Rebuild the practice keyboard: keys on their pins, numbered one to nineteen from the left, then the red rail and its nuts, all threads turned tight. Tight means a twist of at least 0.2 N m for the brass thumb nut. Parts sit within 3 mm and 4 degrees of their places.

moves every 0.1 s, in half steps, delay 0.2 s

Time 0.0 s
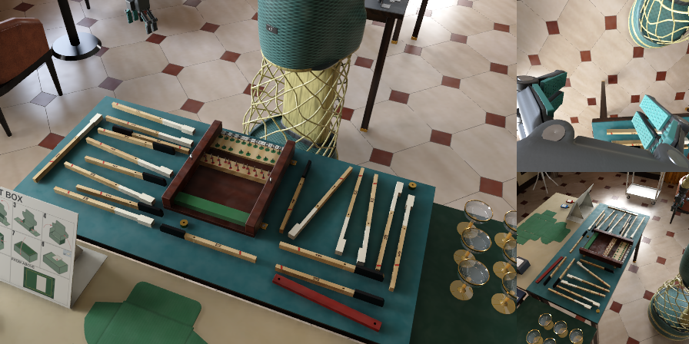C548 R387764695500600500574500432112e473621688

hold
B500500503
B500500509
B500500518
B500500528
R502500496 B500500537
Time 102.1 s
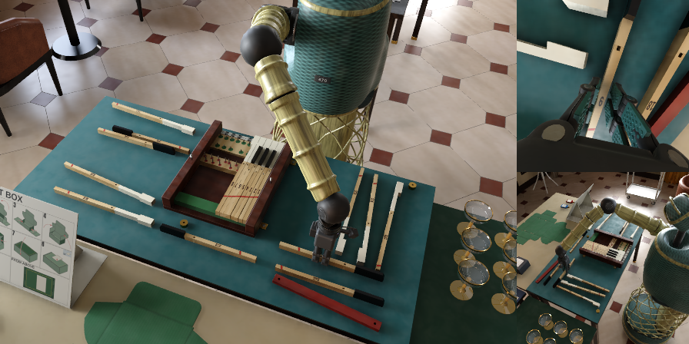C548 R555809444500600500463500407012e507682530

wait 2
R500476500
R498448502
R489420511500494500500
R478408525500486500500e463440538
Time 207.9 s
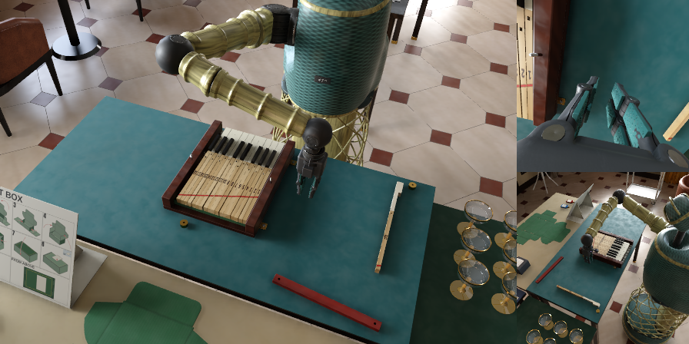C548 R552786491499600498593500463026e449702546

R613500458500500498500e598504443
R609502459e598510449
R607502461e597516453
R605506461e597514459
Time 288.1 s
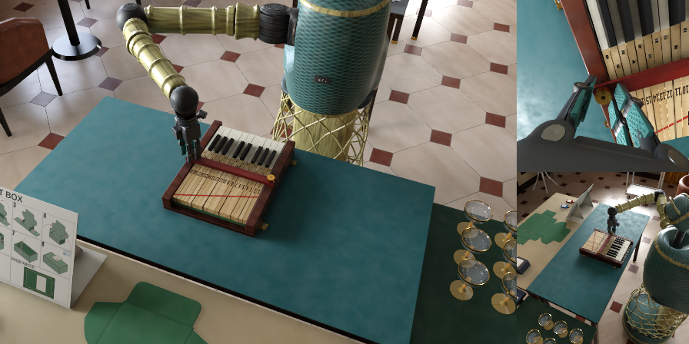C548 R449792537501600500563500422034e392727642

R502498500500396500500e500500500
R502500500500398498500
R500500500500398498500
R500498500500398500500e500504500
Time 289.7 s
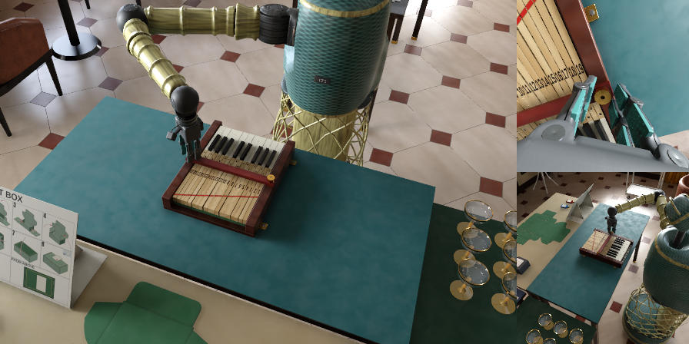C548 R449792537500600500433500574034e392727642

R502500500500414500500
R500500500500452500500
R502500500
hold
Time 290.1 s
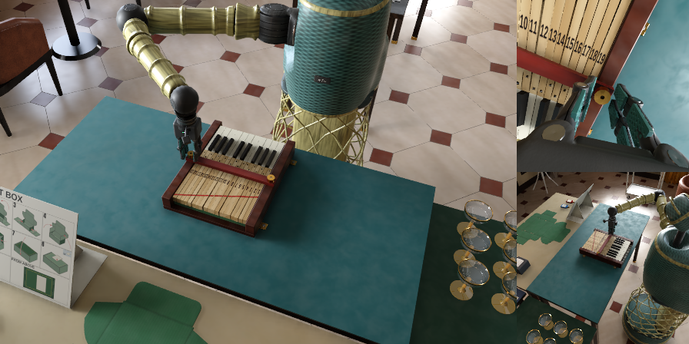C548 R449792537500600500401500515034e392727643

R502498500500502500481
hold
R500500500
hold
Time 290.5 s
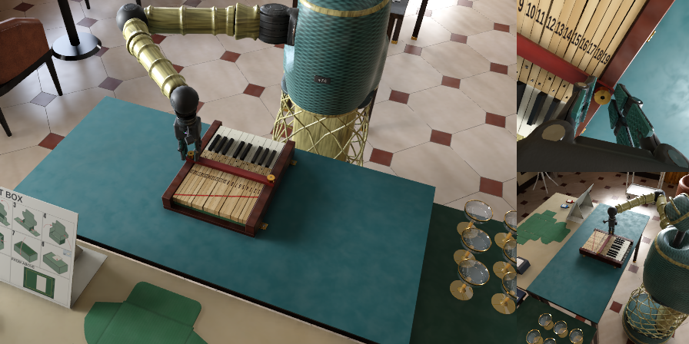C548 R449792537500600500401500513027e392727643

hold
hold
R500500500500542502500
R500500500500586502500e500506498
R500500500500604502500
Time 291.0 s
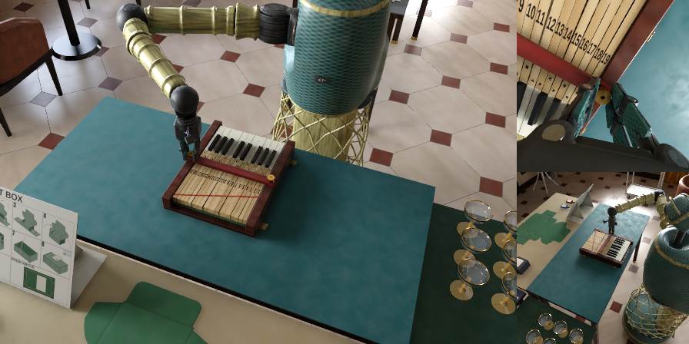C548 R449792537500600500403500525022e392727642

R500500500500604502500
R500500500500602502500
R500500500500604502500e500504498
R500500500500602502504
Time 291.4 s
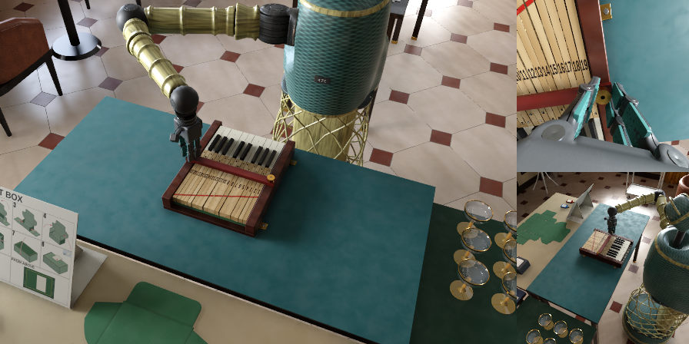C548 R449792537501600500449500586022e392727643

R500500500500602502500
R500500500500604502500
R500500500500604502500e500504498
R500498500500604502500
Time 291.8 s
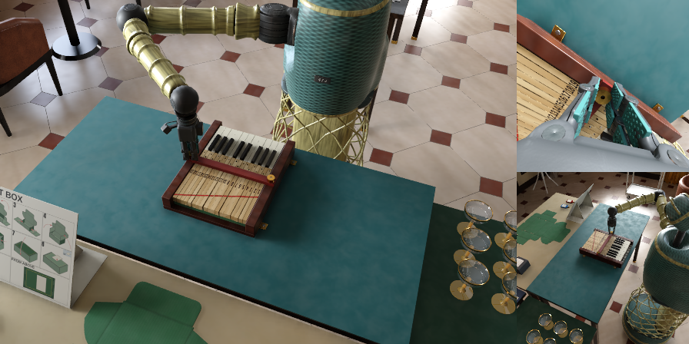C548 R449792537500600500514500599023e392727643

R500498500500602502500
R500498500500602502500
R500498500500604502500e500504498
R500498500500606502500
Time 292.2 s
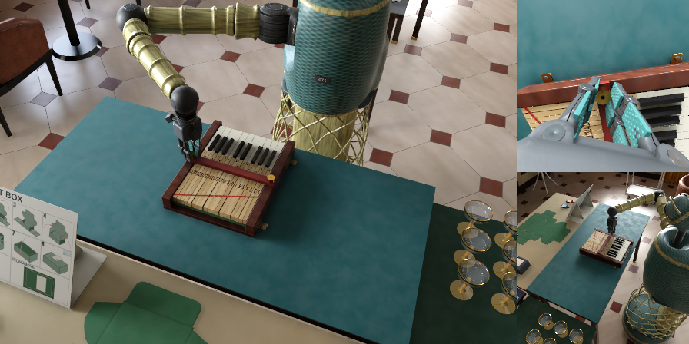C548 R449792537500600500585500553023e392727643

R500498500500602502500
R500498500500602502500
R500498500500604502500e500500500
R500498500500604502500
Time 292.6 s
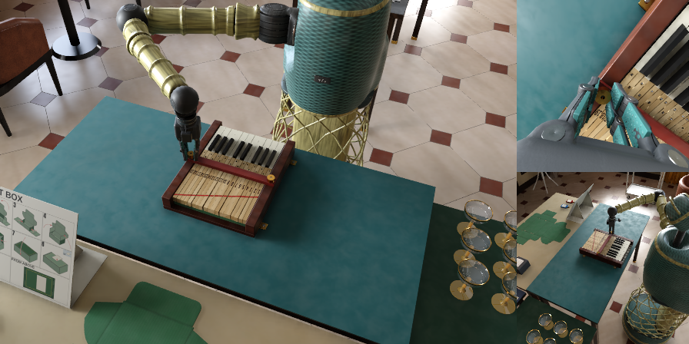C548 R449792537500600500597500478023e392727642

R500498500500602502500
R500498500500604502500e500504498
R500498500500604502500
R500498500500602502500
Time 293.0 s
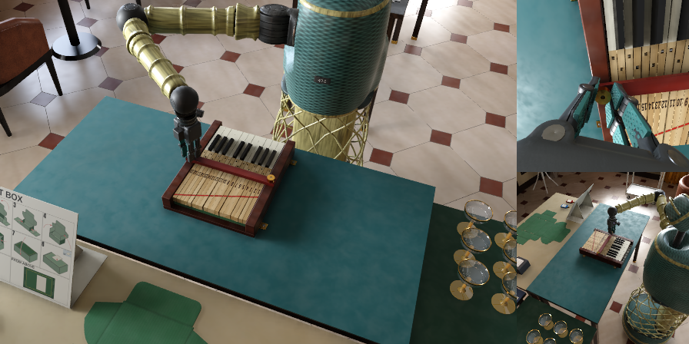C548 R449792537501600500561500421023e392727643

R500498500500604502500
R500498500500602502500e500504498
R500498500500604502500
R500498500500602502511
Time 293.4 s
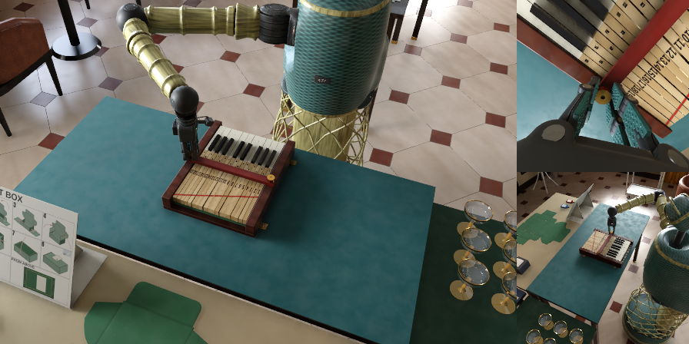C548 R449792537500600500479500402023e392727643

R500498500500572502500
R500498500500530500500
hold
hold
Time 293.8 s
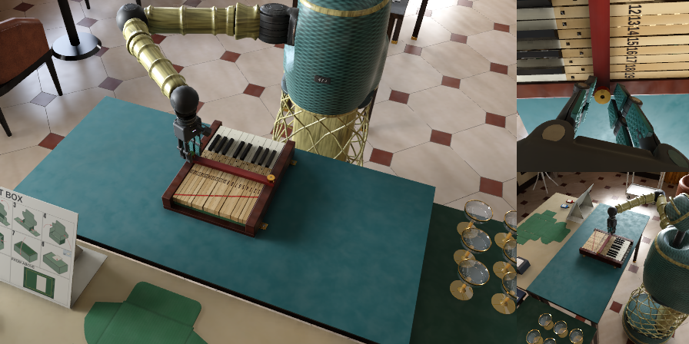C548 R449792537500600500433500426034e392727643

R502500500500468500500
R502500500500426500500e500502500
R502498500500404500500
R500498500500398500500
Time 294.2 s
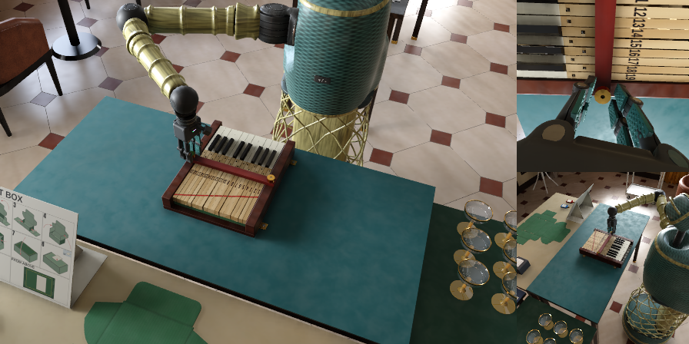C548 R449792537500600500446500416034e392727643

R500498500500396500500e500504500
R502498500500396500500
R502500500502396500500
R502500500502396500500
